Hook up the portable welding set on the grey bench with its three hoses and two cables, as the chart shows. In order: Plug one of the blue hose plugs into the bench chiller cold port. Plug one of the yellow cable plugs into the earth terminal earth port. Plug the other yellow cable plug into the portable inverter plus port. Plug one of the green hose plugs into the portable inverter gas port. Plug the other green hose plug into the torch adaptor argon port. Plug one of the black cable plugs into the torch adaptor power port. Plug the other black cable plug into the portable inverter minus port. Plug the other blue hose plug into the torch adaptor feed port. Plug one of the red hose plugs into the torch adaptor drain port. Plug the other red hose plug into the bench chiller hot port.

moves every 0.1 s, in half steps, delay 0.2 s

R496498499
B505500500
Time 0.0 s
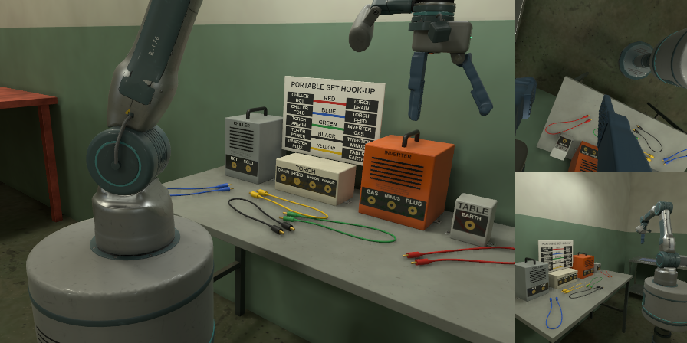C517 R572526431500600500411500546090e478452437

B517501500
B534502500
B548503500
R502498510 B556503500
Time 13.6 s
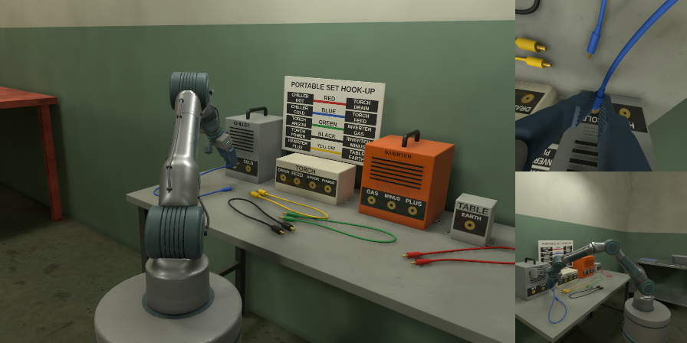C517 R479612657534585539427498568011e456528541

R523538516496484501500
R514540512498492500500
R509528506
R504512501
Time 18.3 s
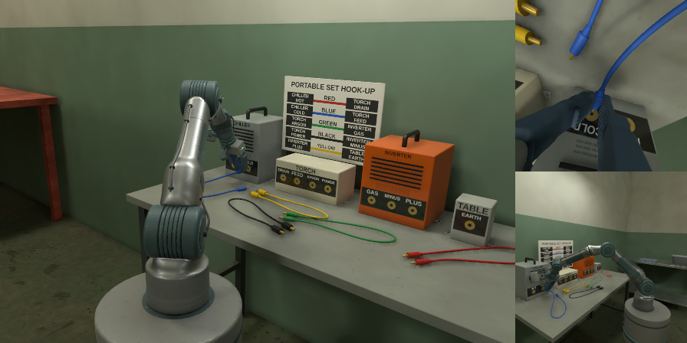C517 R485621664529587541419500558011e462535547

R507496507
R507496507
R509496506
R509496506
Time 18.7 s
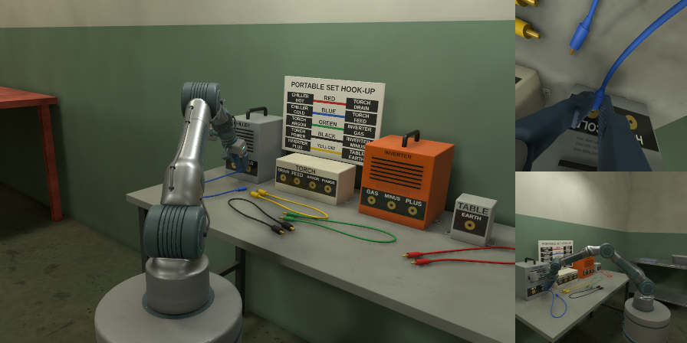C517 R486620666529587541419500558011e462536549

R509496506
R509496506
R510496508
R510496508
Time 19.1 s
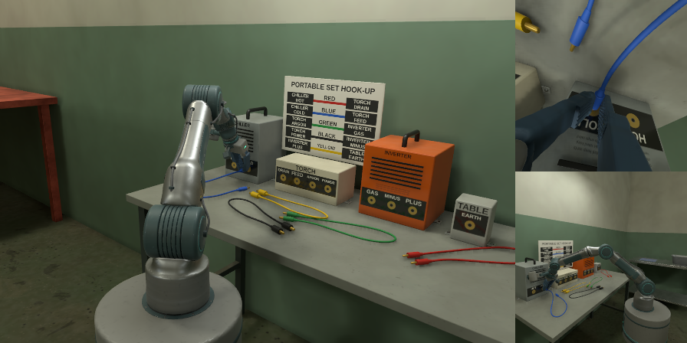C517 R488620667529587540419500558011e463538550

R510496510
R512496512
R512496512
hold
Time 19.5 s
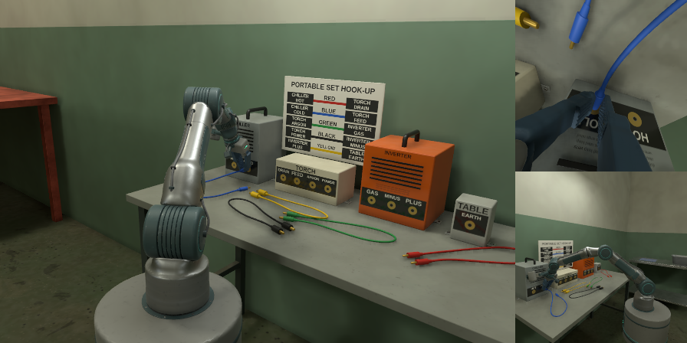C517 R489620669529587540419500559011e463540551

hold
hold
hold
R504496499
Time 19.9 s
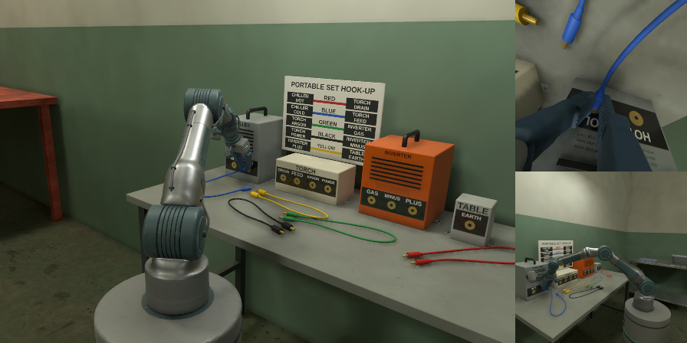C517 R489620669528587540419500558011e464540552

R499494494
R499494492
hold
hold
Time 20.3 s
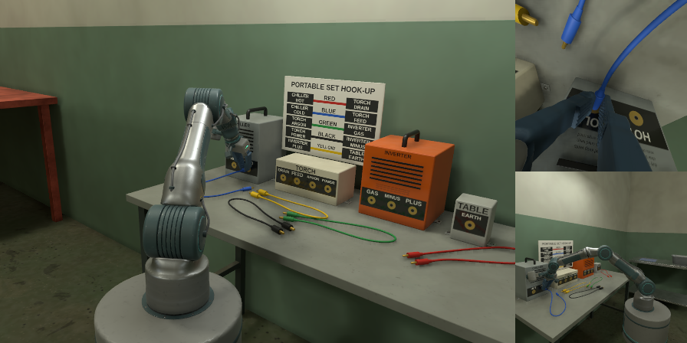C517 R489620669529587541419499558011e464539551

R501494496500502500522
R501492494
R494480487
R485462474500498500500
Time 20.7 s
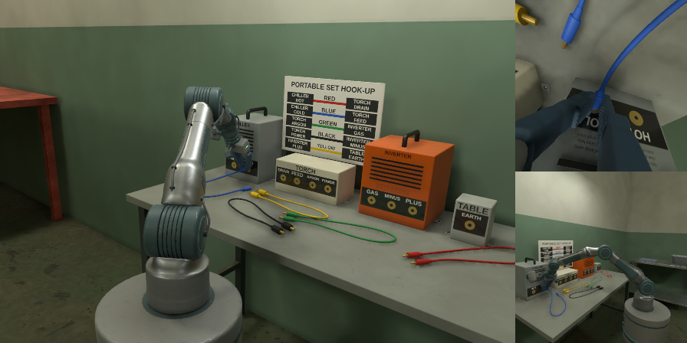C517 R489620669529587541419499558026e463539551

R477440453500492500500
R477430439502484500500
R493444438502474500500
R514470444500466502500
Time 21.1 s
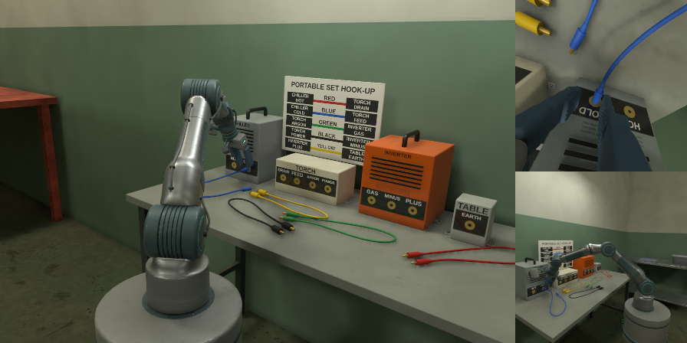C517 R484609659526586544415499552034e462529542

R530492456499462504500
R533500461501460504500
R533502461500460502500
R533502461500460502500
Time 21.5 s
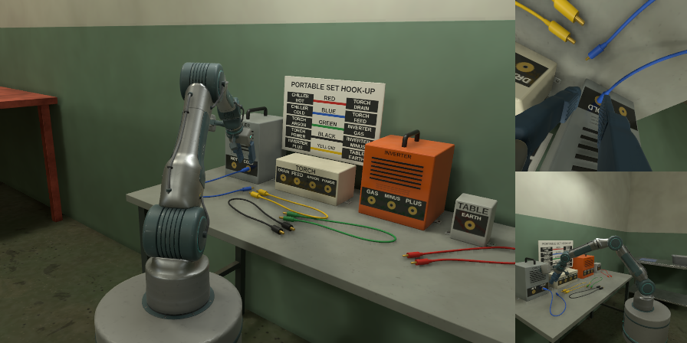C517 R490607651512586550404498527034e467520531

R533502461501460504500
R535502461501460504500
R535502461500460502500
R533502459500458502500
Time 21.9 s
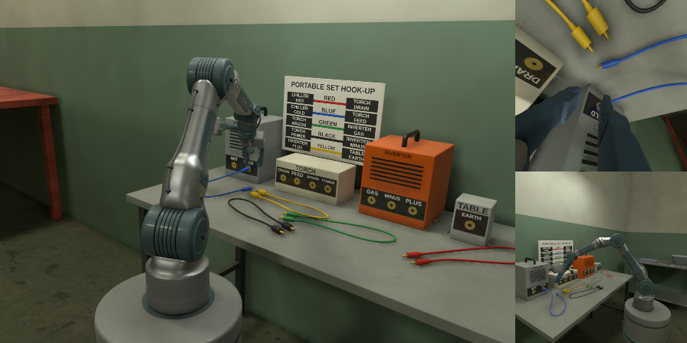C517 R496608644498586552400496504034e473518526

R533502459498458502500
R535502459498460502500
R533504461498460502500
R533504459499460504500
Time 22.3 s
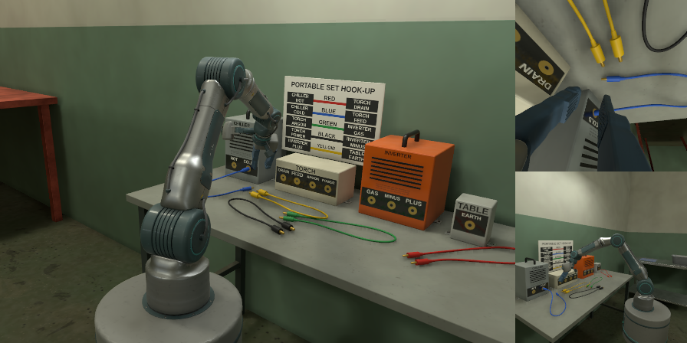C517 R503609636481586548404494472034e480518524

R533504459499460504500
R535504459498460502500
R531506460498460502500
R528512462498462502500
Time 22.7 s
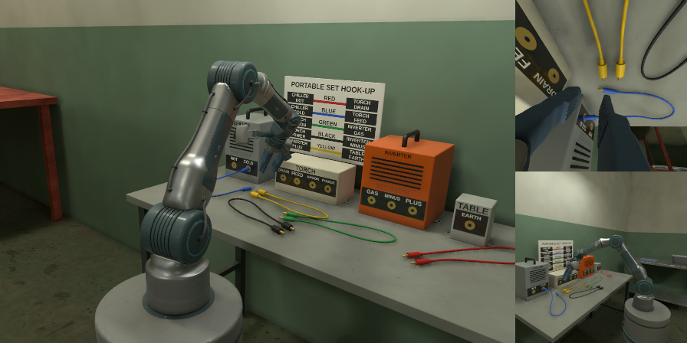C517 R510610628467585540416492446034e487521525

R517526472498468502500
R507540482498476500500
R495542495498486500500
R492532501
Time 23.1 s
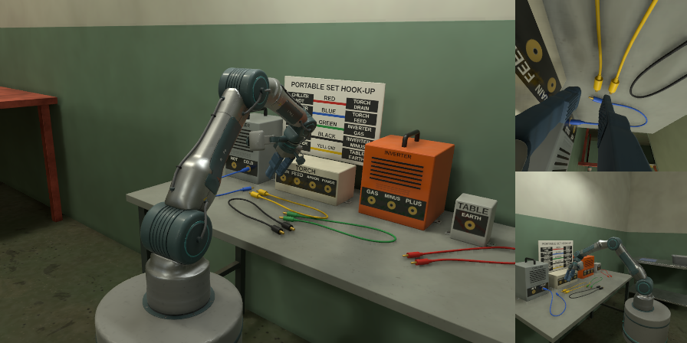C517 R513615623458585532428491431034e494525528

R492518503
hold
hold
hold
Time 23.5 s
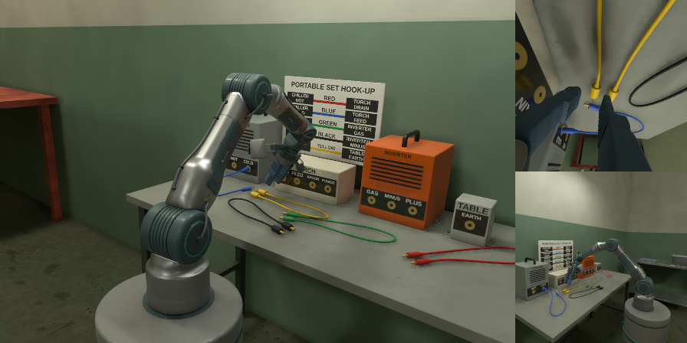C517 R513620624458585531430490430034e494527530

hold
R498496498
R496496499
hold
R496498499
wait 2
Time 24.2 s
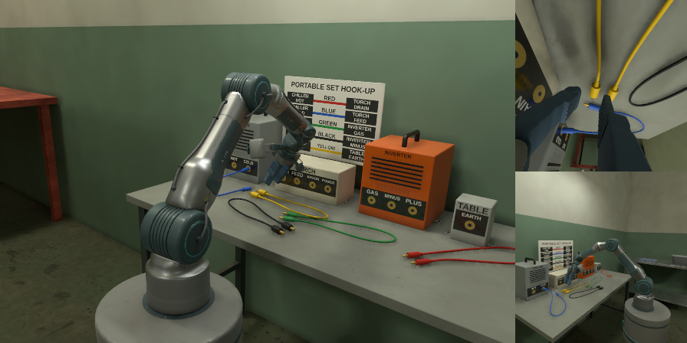C517 R512620624458585531430490430034e494527530

hold
R489512506500498500500
R478528514
R469546522500496500500
R471552520
R480546514500498500500
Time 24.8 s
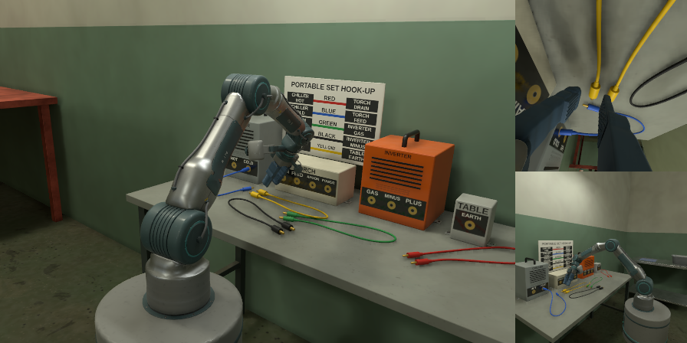C517 R509624626457585530430490429034e494530533

R489534506
R496516501
hold
hold
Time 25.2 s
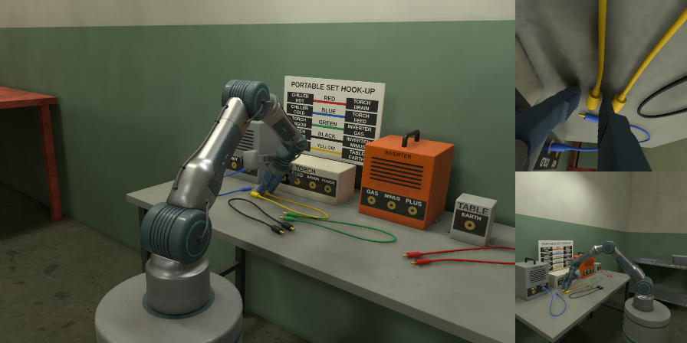C517 R506633629457585529431490428034e494533537

hold
R500498498500500500466
hold
hold
hold
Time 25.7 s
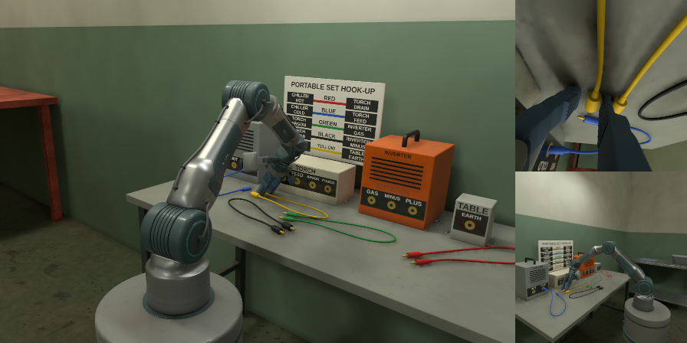C517 R506633629457585529431490428029e494533537

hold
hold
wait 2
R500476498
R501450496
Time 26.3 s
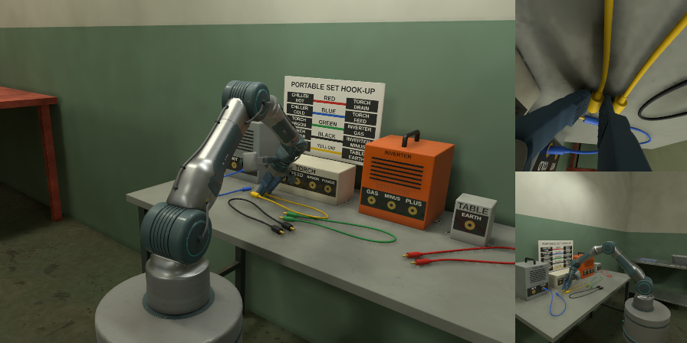C517 R506633629457585529431490428018e494533537

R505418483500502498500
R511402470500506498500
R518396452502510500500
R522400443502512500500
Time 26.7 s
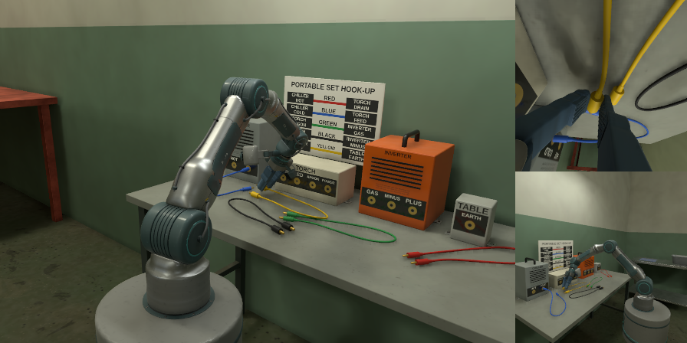C517 R507620626458586530430491429020e491527531

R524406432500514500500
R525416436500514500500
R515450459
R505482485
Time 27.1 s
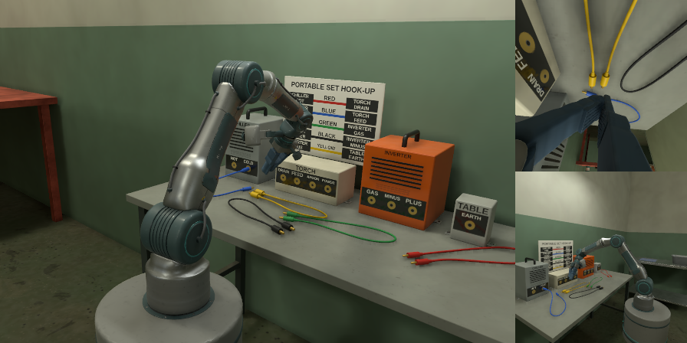C517 R511603615461585535424491435000e487515516

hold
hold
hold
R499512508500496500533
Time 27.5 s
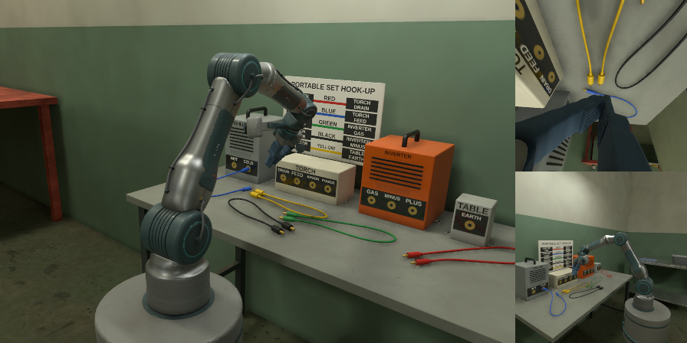C517 R512599612462585535423491437000e487515515

R500530522500490500500
R499554541498484502500
R495566548498482502500
R490570543498484500500
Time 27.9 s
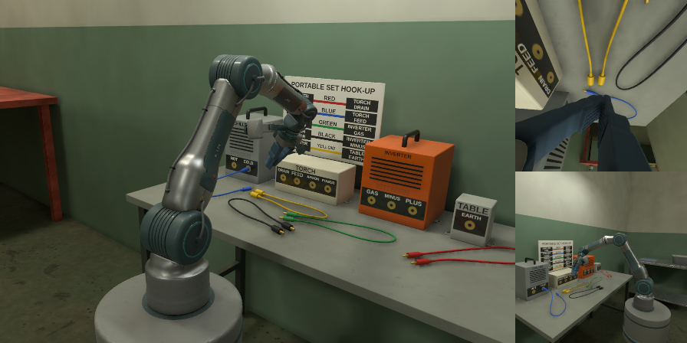C517 R513605617459585533427491432027e490519520

R487560529500490500500
R486544515
R487530508
R492514503
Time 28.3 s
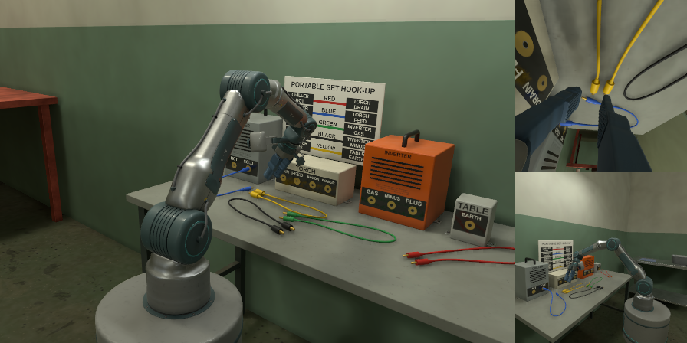C517 R511618624456585528433489427033e494527530

R496504501
hold
hold
hold
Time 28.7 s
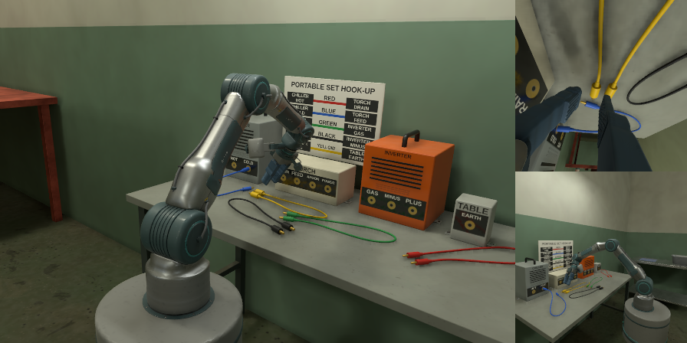C517 R510620624456585529432490427033e493528531

R489510506
R476524515500498500500
R467542520
R469548520500498498500
R478542512
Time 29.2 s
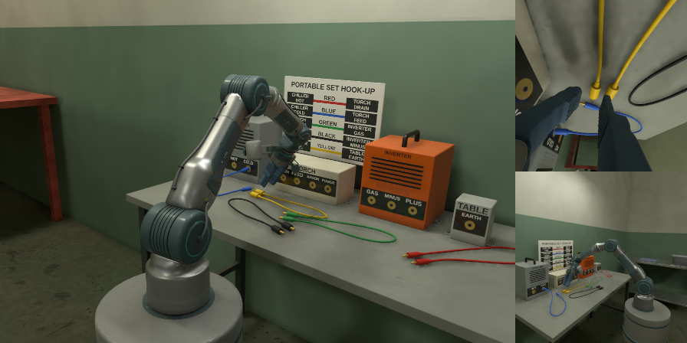C517 R506625627456585528433489426033e493530534

R487532505
hold
R498504498
hold
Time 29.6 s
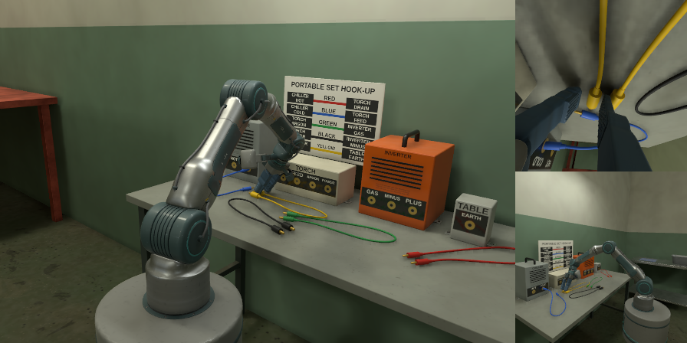C517 R503632629456586528433490426033e492532537

R500498498500500500467
hold
hold
hold
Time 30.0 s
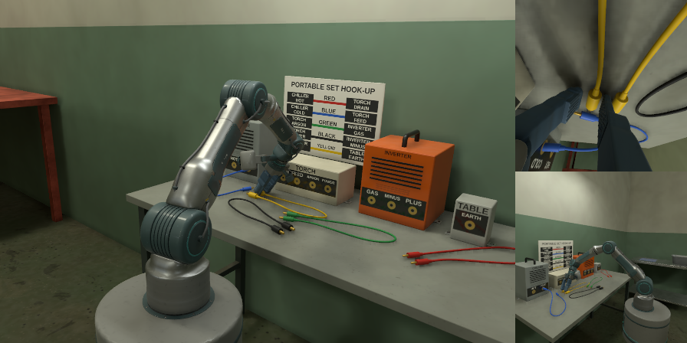C517 R503632629456586528433490426018e492532537

hold
hold
hold
hold
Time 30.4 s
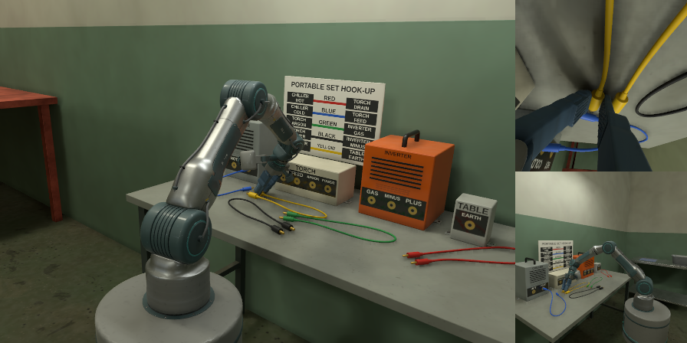C517 R503632629456586528433490426017e492532537

R502496498
hold
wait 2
R500476498
R499450496
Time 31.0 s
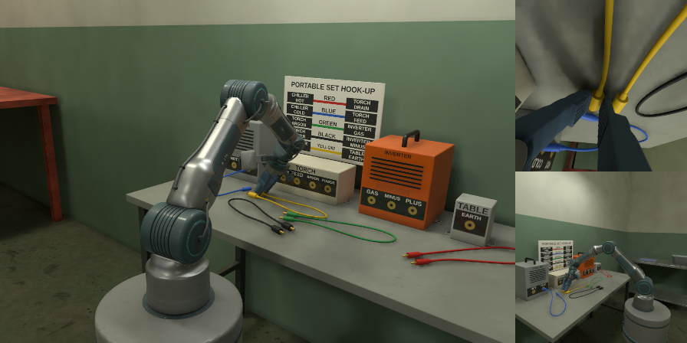C517 R503632629456586528433490426017e492532537

R505418485500504500500
R511402470500506500500
R518396454502510500500
R524400443500512500500
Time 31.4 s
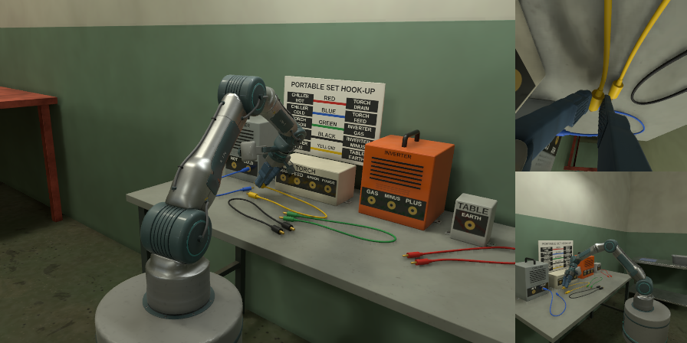C517 R504619626457586529431490428017e490526531

R528408434500514500500
R530410429500514500500
R529412427500516498500
R529412427500516498500
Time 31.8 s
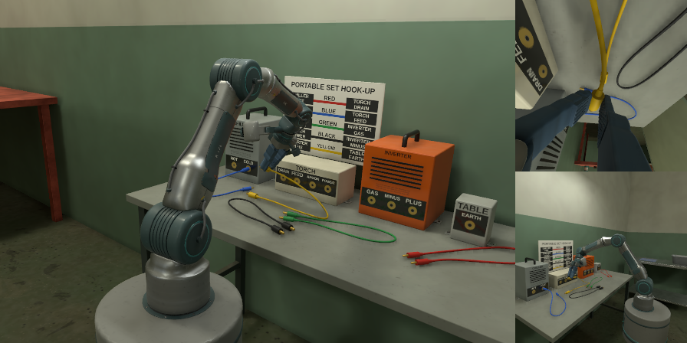C517 R510598612461585534424491436017e487515516

R527412428500516498500
R529412427500516500500
R529412427498516500500
R530412429500514498500
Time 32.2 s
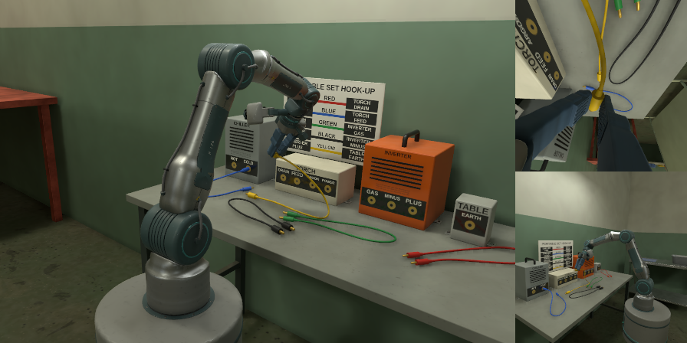C517 R516580598466585539417492445017e481507501

R530412429500514498500
R529412427500516498500
R535416426500518500500
R543422425500518498500
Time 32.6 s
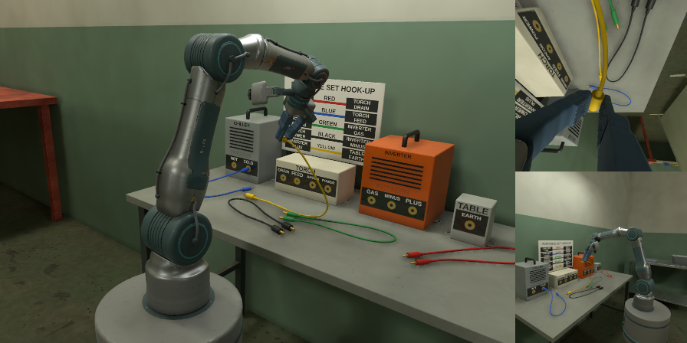C517 R522565585470586542412492453017e476503490

R557436424500520498500
R569450424500524498500
R582470426500526498500
R588486429500528498500
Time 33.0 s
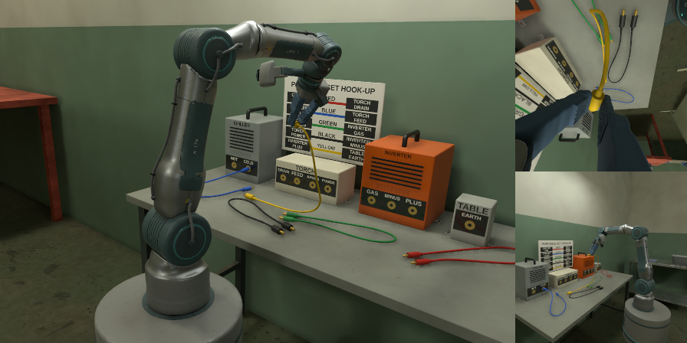C517 R533552570477585547406493466017e473501482

R595496430499528496500
R597498431499528496500
R597498431497528496500
R595500431497528496500
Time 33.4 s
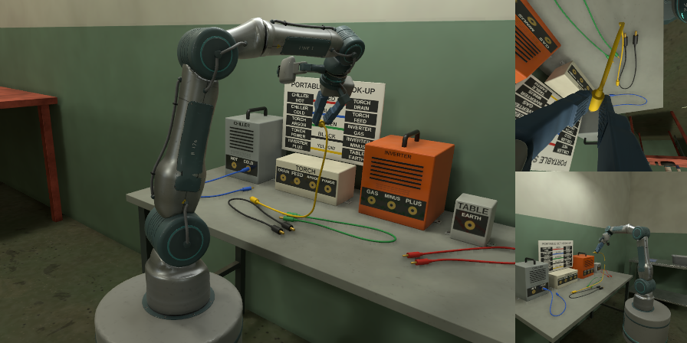C517 R554550554489585551401494487017e476502480

R595500431499528496500
R597498431499528496500
R597500431499528496500
R597500431499528496500
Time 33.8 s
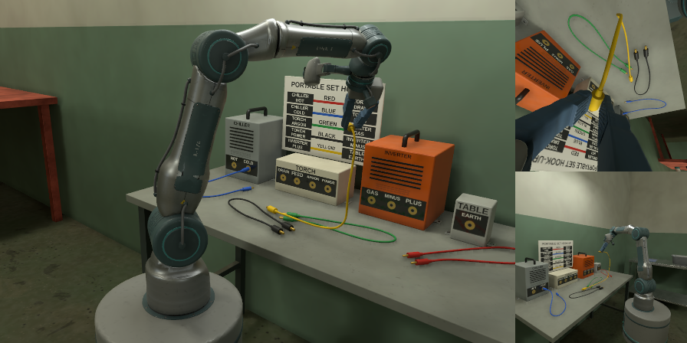C517 R573550540499586551400495506017e483503479

R595500431499528496500
R595498431497528496500
R595498431497530496500
R595498431499530496500
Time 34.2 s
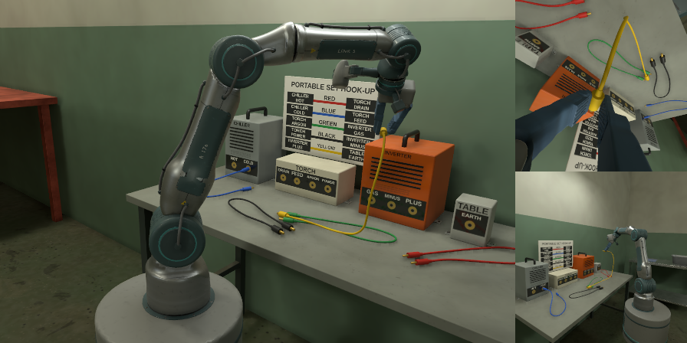C517 R592551526510586550403497525017e492506477

R595498430499528496500
R595500430499528496500
R595502431497528496500
R594508438499528496500
